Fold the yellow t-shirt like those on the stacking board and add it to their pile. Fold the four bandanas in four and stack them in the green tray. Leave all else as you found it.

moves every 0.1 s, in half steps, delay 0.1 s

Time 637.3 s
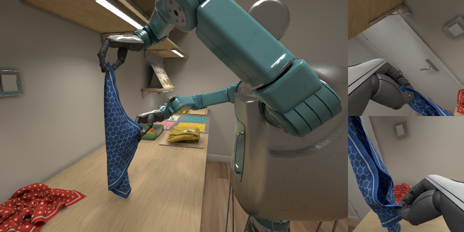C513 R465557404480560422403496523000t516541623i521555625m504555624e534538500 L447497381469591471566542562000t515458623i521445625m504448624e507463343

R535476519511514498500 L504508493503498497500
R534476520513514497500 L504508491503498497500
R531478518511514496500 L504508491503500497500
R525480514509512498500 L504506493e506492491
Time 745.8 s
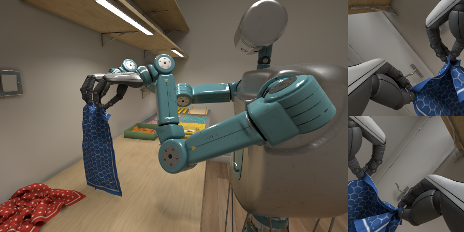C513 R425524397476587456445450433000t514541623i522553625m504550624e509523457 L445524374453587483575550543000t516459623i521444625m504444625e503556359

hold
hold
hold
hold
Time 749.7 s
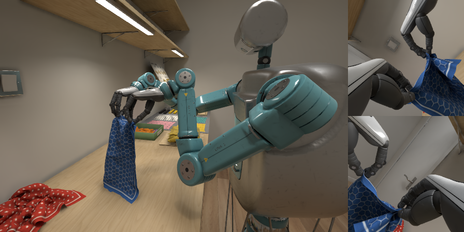C513 R444539413480589460443456430000t514541623i522553625m504550624e521543480 L464539390459590484591541494000t516459623i521444625m504444625e517568363

R527540523503500497500 L527540523501500496500e519520490
R525542523503500495500 L524540522501500496500e514518485
R521538517 L521538517e512516484
R515532514503498497500 L517534514e510514484
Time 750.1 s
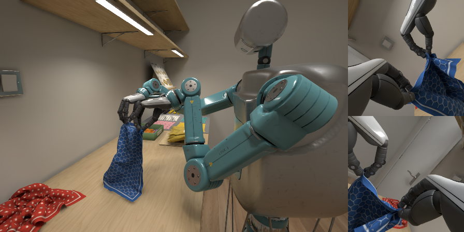C513 R450548419482591462442459430000t514541623i522553625m504550624e526548485 L470548395460591485592539494000t516459623i521444625m504444625e522573361

R512524511 L512526509502500499500e507510487
R509518506 L507518506e504506493
hold
hold
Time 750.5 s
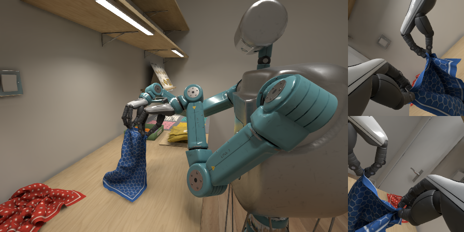C513 R453553421484592463442461429000t514541623i522553625m504550624e529551487 L473553398461591486592539495000t516459623i521444625m504444625e523575359

R500500500
hold
L500500502
hold
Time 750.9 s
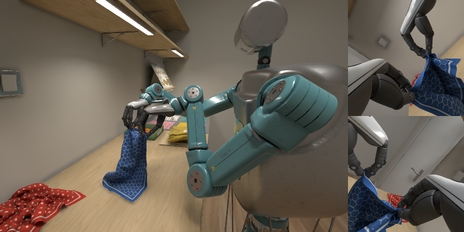C513 R453554421484592463442461429000t514541623i522553625m504550624e529551487 L473554398461591486592539495000t516459623i521444625m504444625e523575358

hold
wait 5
L502500500502502500500
R501502502500502498500 L502502500504504499500e498502491
R503504503 L502504500509506496500e497504487
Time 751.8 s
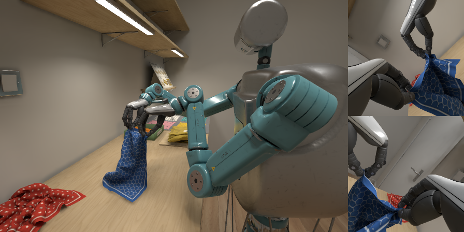C513 R453554421484592463442461429000t514541623i522553625m504550624e529551487 L473554398461591488592539494000t516459623i521444625m504444625e523575358

R505506505502500499500 L504506501514508495500e498506483
R507510506502500499500 L508510502518510494500e500510475
R510514509 L509514504520512494500e499512469
R512518509500500498500 L511518505522512493500e501514463
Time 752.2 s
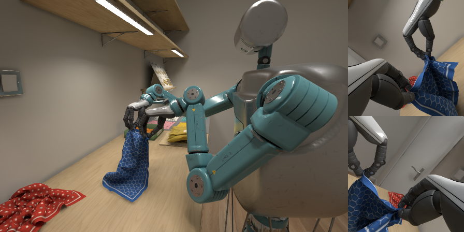C513 R455555422485592465441463429000t514541623i522553625m504550624e530552488 L475555399464593499593536492000t516459623i521444625m504444625e523576355

R512520511503500497500 L513520507522512493500e503514460
R514524511 L515524508522512493500e505514454
R515526514503500497500 L514526510522514493500e509516453
R515528514 L514530510520514492500e520520458
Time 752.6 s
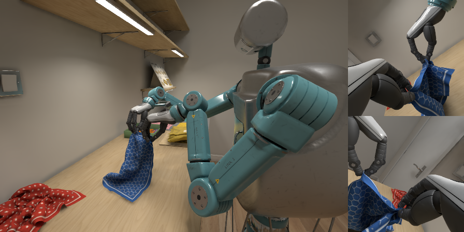C513 R457560425487593466440465428000t514541623i522553625m504550624e533553490 L478560401469593517594533489000t516459623i521444625m504444625e524579347

R517528514501500496500 L516530512520510492500e533522467
R521536517 L521536515512502493500
R522542520502500499500 L522542520503496495500
R524546520503500497500 L524546522499494496500
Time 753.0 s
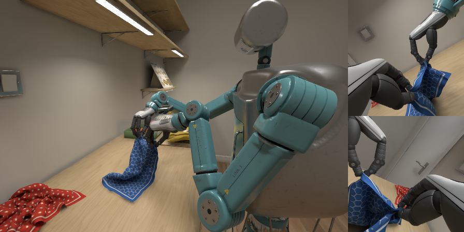C513 R461567428488594467439467428000t514541623i522553625m504550624e538556492 L481567404475592529595529488000t516459623i521444625m504444625e529583340

R524546520503500497500 L522546520499492496500
R521542517 L521542517501492496500
R517536514 L517536514
R512526511502500499500 L514526511500498498500
